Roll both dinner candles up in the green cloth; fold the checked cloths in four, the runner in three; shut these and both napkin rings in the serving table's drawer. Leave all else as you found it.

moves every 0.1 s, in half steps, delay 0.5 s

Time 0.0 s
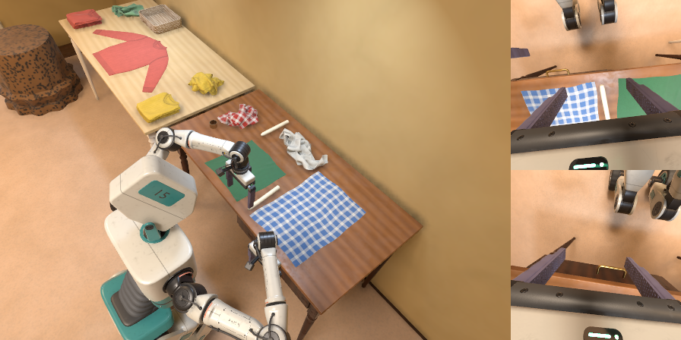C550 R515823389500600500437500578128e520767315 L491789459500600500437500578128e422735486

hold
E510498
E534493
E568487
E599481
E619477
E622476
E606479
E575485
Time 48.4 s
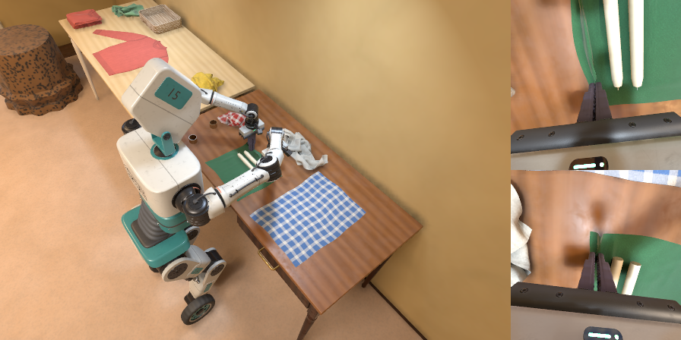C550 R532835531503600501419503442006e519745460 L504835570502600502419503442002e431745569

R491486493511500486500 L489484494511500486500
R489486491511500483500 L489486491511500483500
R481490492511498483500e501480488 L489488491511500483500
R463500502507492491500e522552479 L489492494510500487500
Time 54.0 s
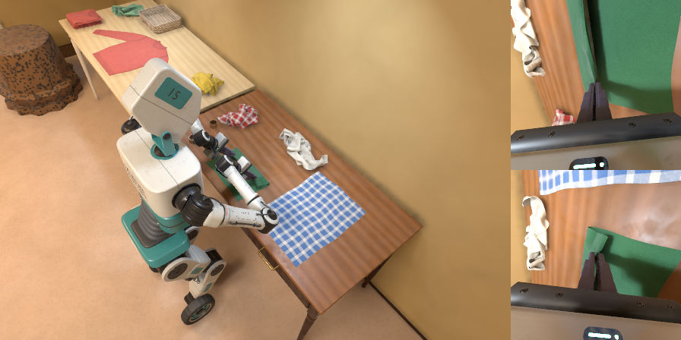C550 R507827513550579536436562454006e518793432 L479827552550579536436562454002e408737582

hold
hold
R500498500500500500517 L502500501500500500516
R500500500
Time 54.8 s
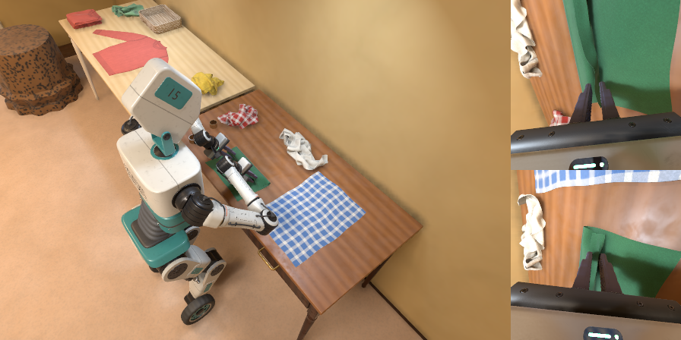C550 R507828513548580536435560453026e517794430 L479828552549580535435560453027e409737581

hold
hold
L500498500
R498494499496500505500 L498494499498500506500
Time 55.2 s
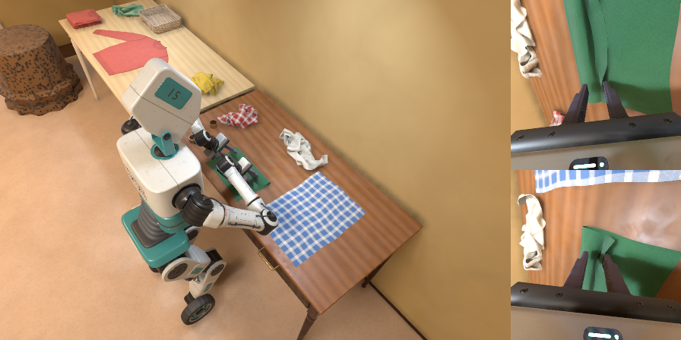C550 R507828513548580536435560453043e517794430 L479828552549580535435560453043e409737581

R495488496493500509500 L495488496494500511500
R492480494490500513500 L494480495490500513500
R491474493489500514500 L491474495490500513500
R492470494489500514500 L491472495489500514500
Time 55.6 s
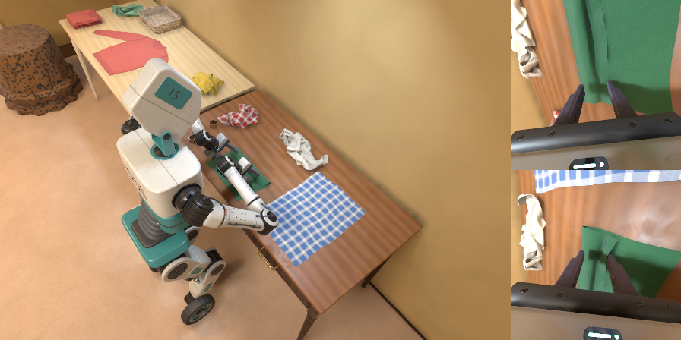C550 R507828513548580536435560453050e517794430 L479828552549580535435560453050e409737581

R495472496489500514500 L494474495490500515506
R502476494489496514500 L500478497492506517500
R510478490489492511500 L504482498496514518512
R521480483488488509500e524466489 L509482502498518516500
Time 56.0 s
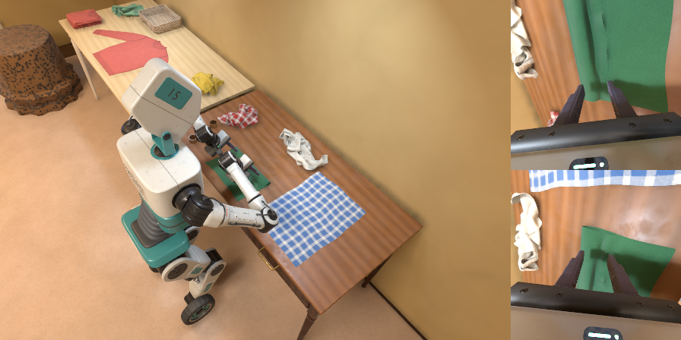C550 R506825512542585531431552450050e518792432 L478825551542585531431552450050e407733581

R528480477487486507500e534452476 L512484501498520519518
R535480469485484509500e538442464 L514486501498524519500
R538482464487482510500e539436454 L516486500499526517506
R542482462487482510500e536432447 L516488500498526516500
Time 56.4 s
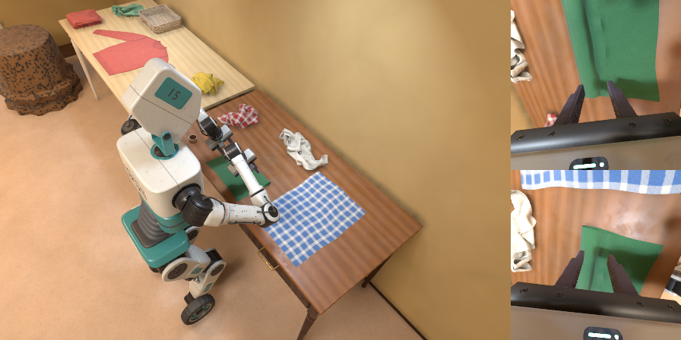C550 R505819511532592524427540444050e518789436 L477820550533591524424541450050e405727580

R542482459488482509500e529438444 L517490498498526516506
R540484458490482510500e517458450 L516494500496526515500
R538486458490482510500e511468453 L517496498497528513506
R536486460491480505500e509470456 L514498498499528512500
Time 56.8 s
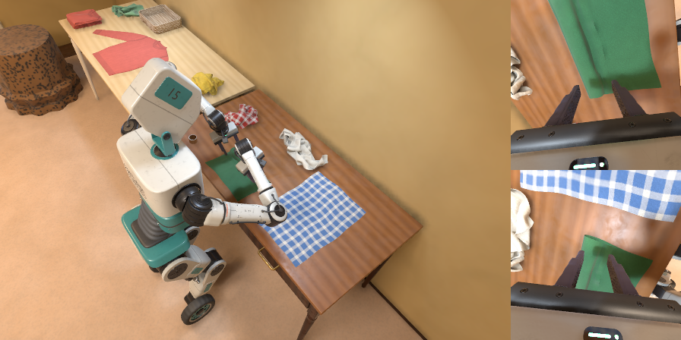C550 R512815505524596518432529433050e525780431 L480816551523596518412529463074e407724579

R534486460493478502500e504480462 L512500497500528510505
R532486459493476502500 L514500495499530507500
R530488458493474502500 L517500495501532506505
R533488457493474502500 L516500492501530506500
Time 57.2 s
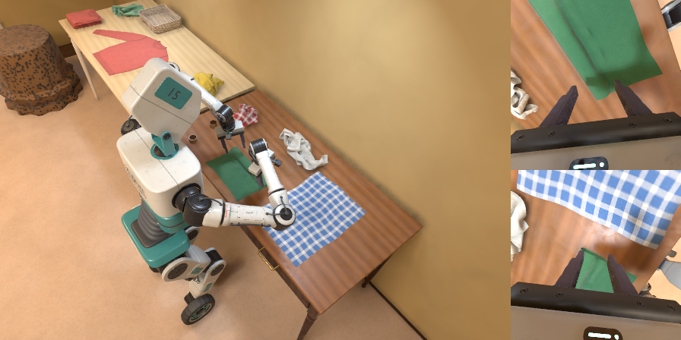C550 R521811496514598512441518422050e531768420 L483814550515598512403517481086e411724577

R533488457493474502500 L516500492499530507506
R533488455493474502500 L516502492499532507500
R533488455494472501500 L517502491498532506505
R534488453496472502500 L516502490498530506500
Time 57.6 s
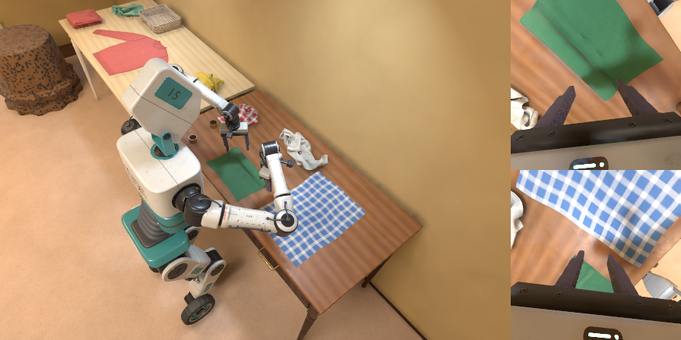C550 R528808487510599509455513412050e532763411 L486814549510599508401510503096e415725576

R533490452495472503500 L517504488499532504505e523504487
R534490450495472503500 L519504489499532504500
R534490450496472502500 L519504489499532504506
R532492449496472502500 L518504486499532504500
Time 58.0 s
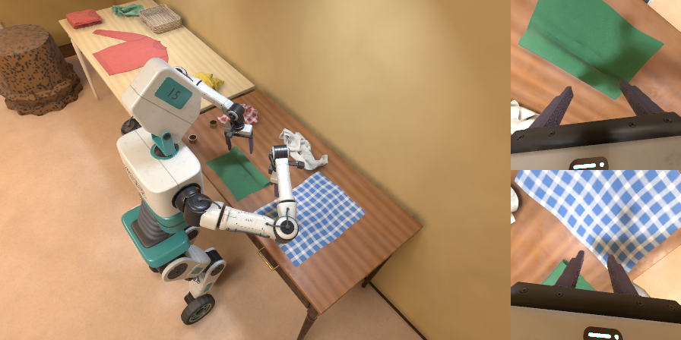C550 R535806478507600506473507404050e532760403 L490814548507600506404505527107e419727574

R534492447496470502500 L518506486499532504505
R533492445496470502500 L520506485498532503500
R533494445496470502500 L518508484498534503505
R533494445496470502500 L518510484498534503500
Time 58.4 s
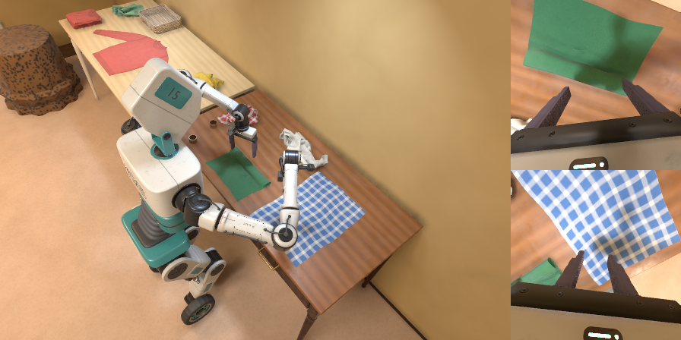C550 R543803467503600504494504400050e530758395 L494815545504600503413502549118e424729572

R531494448498472503500 L518510484499530502500
R519496466499482502500 L511506489499518502500
L504500498500506500500
hold
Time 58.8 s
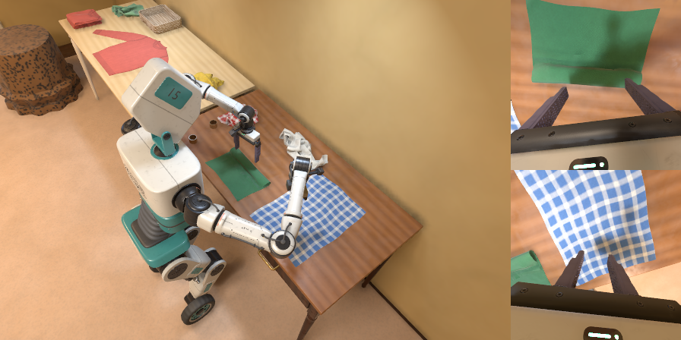C550 R550801455501600502517501401050e528756387 L498816542501600501428500569128e429732569

hold
hold
hold
R500500500 L502510501
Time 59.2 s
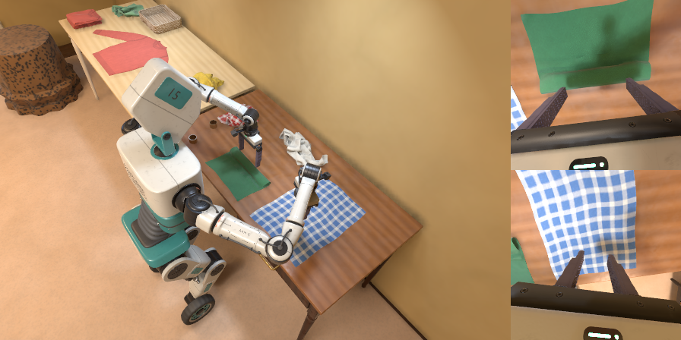C550 R555800446499600500533501406050e525755381 L501818539500600500441500581128e433735566

L503520500
L503526500
L503524500
L503524500
L504524501
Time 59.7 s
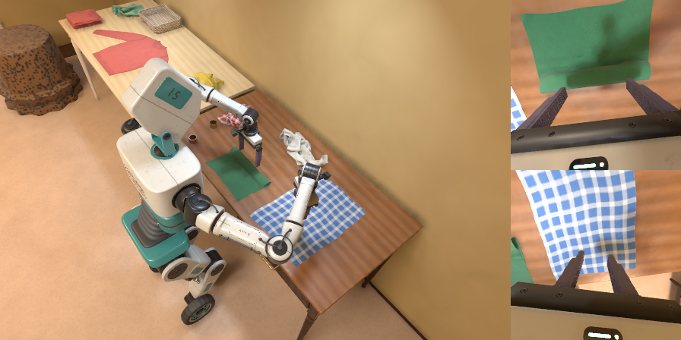C550 R555800447499600500533500405050e525755381 L501818539500600500441500581128e433735566

L504524501
L502522501
L502514501
hold
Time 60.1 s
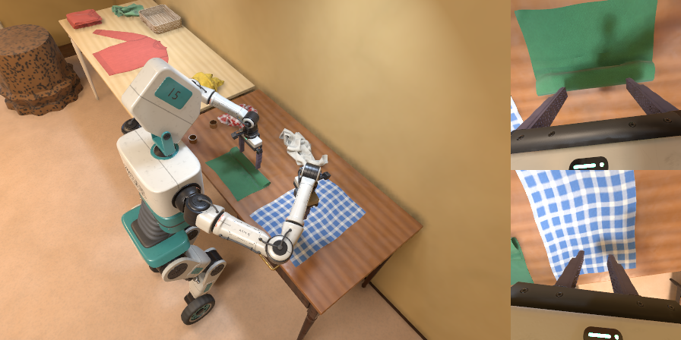C550 R555800447500600500533500405050e525755381 L501823539500600500441500581128e434737566

L500500500
hold
hold
L500500500
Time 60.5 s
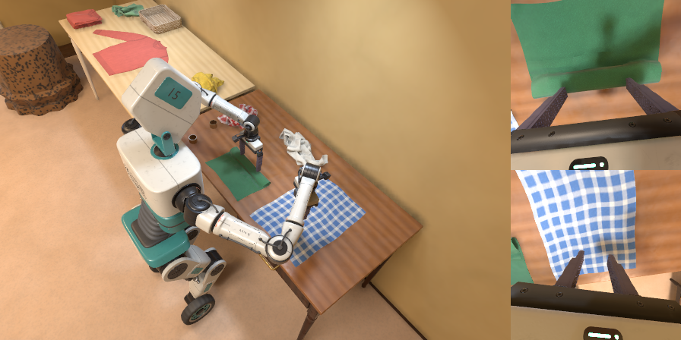C550 R555800447500600500533500405050e525755381 L502828539500600500441500581128e435740566

L500502500
L500504500
L500504500
L500504500
L500504500
L500504500
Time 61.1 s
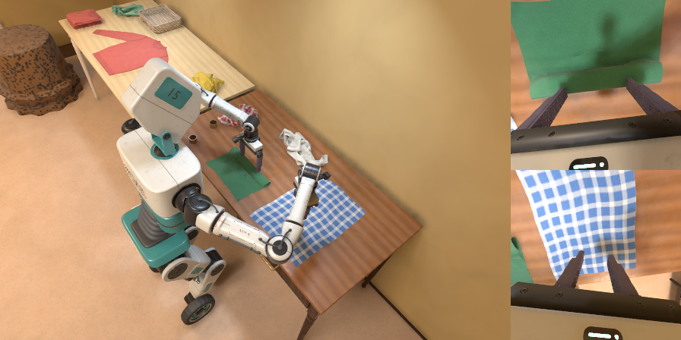C550 R555800447499600500533500405050e525755381 L502828540500600500441500581128e435740565

L500504500
L498504499
L498506499
L497506498
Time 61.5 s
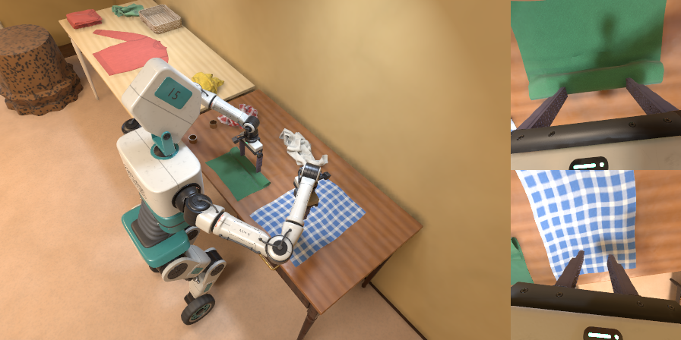C550 R555800447500600500533500405050e525755381 L502829540500600500441500581128e435741565

L495504496
L494504495
L492504494
L489504494
L488504493
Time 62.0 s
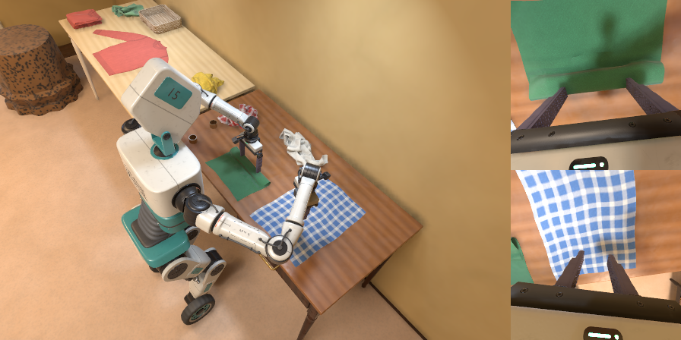C550 R555800447500600500533500405050e525755381 L502830540500600500441500581128e435741566

L486504492
L485504490
L486506489
L485506490
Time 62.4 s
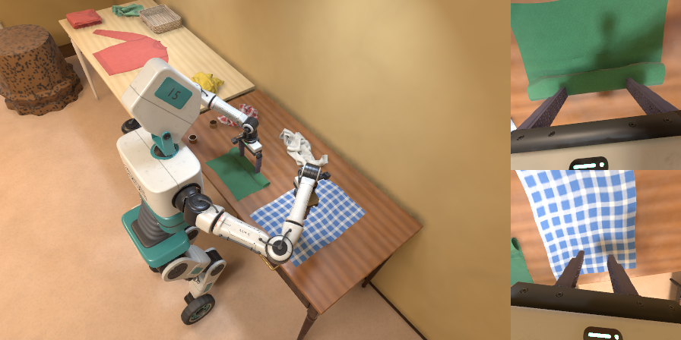C550 R555801447500600500533500405050e525755381 L501830539500600500441500581128e434741566

L483504489
L481504488
L481504488
L480504487
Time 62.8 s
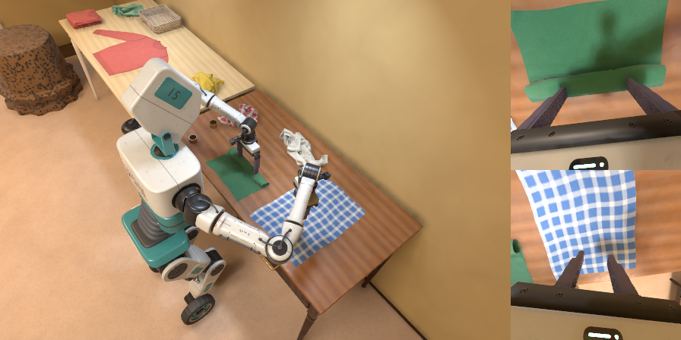C550 R555800447500600500533500405050e525755381 L499829537501600500441500581128e433740567

L478504486
L478504486
L478504486
L480504487
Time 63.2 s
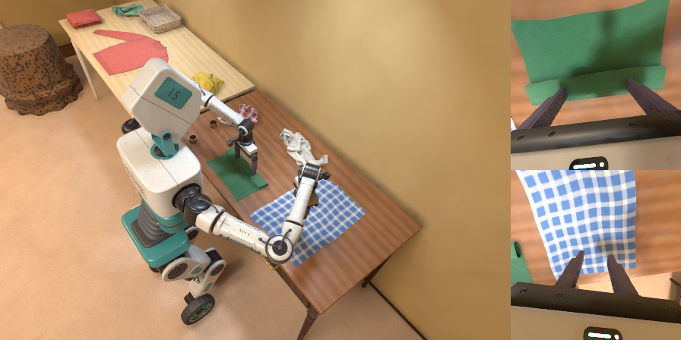C550 R555800447499600500533500405050e525755381 L495830534500600500441500581128e432739568

L487504490
L494504495
hold
hold
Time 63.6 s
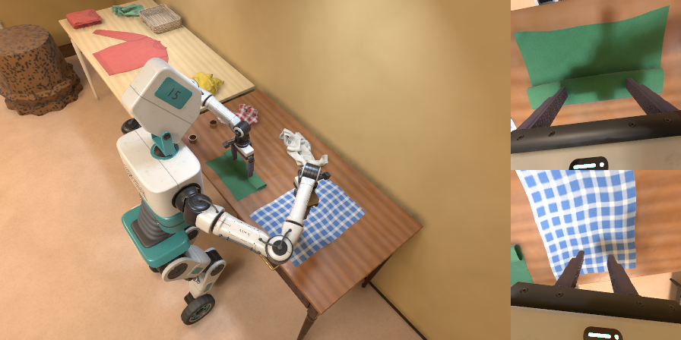C550 R555800447500600500533500405050e525755381 L492830532501600500441500581128e431738569

hold
L500496500
L498490499
L500488500
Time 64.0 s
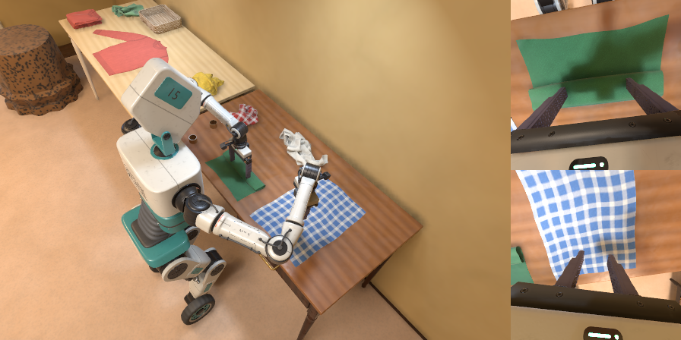C550 R555800447500600500533500405050e525755381 L489830530501600500441500581128e430738569

L503488502
L513490510
L520492516
L524496518
L524498518
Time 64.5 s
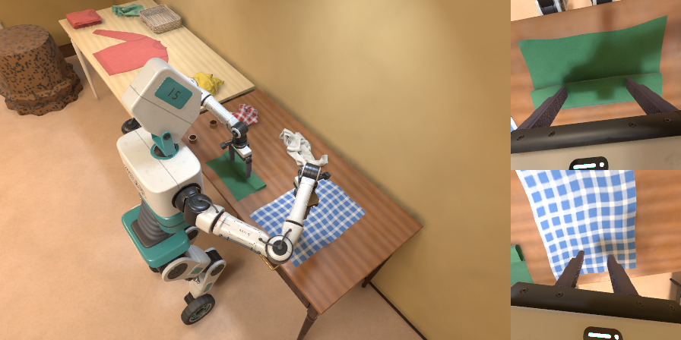C550 R555801447499600500533500405050e525755381 L489829530500600500441500581128e430737569

L517502514
L509506507
L505512504
L503514502
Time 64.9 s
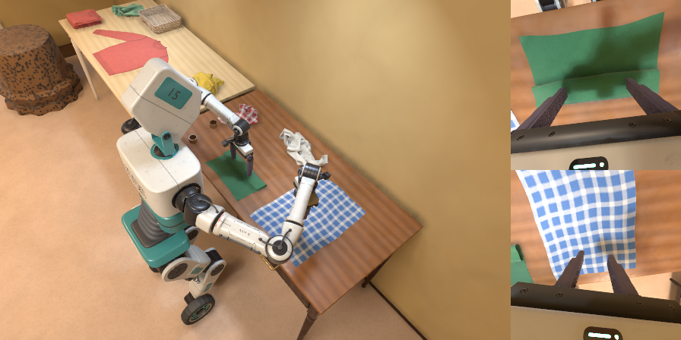C550 R555800447500600500533500405050e525755381 L491826532500600500441500581128e430737569

L502510501
hold
hold
hold
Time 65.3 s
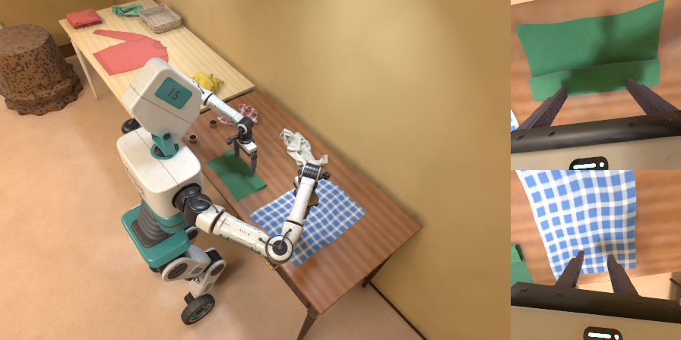C550 R555800447500600500533500405050e525755381 L495827535500600500441500581128e431738568

hold
L500502500
L500504500
L500504500
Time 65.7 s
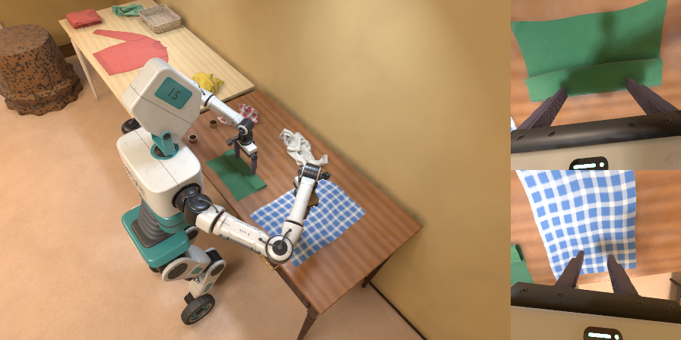C550 R555800447500600500533500405050e525755381 L496829535500600500441500581128e432739568

L500504500
L500504500
L498504499
L498506499
L497504498
L495504496
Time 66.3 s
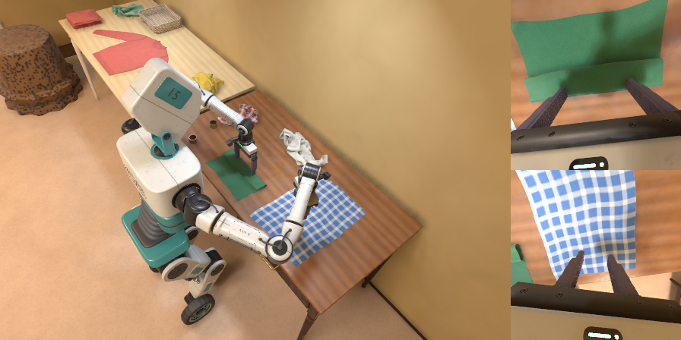C550 R555800447499600500533500405050e525755381 L496829535500600500441500581128e432740568

L494504495
L491504495
L491502495
L489504494
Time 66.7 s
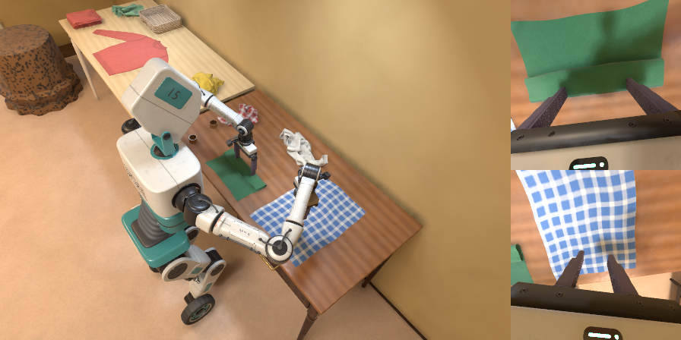C550 R555800447500600500533500405050e525755381 L496830535500600500441500581128e432740568

L488504493
L486504492
L486504492
L485504490
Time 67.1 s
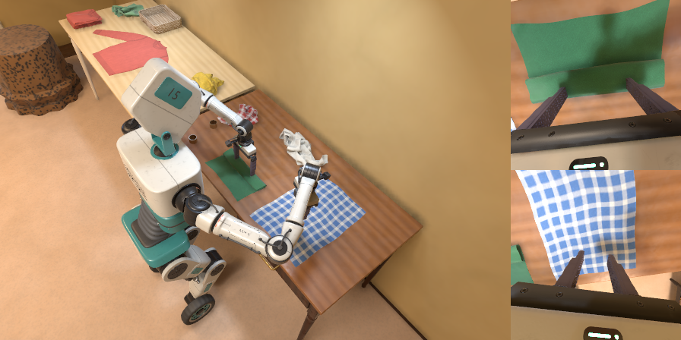C550 R555800447500600500533500405050e525755381 L495830534500600500441500581128e431740568

L483504489
L481504488
L480504487
L480504487
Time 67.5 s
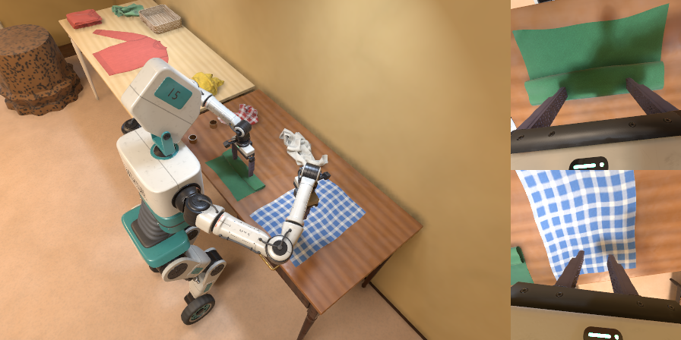C550 R555800447500600500533500405050e525755381 L492829533500600500441500581128e431739569

L480504484
L478504483
L477504484
L474504485
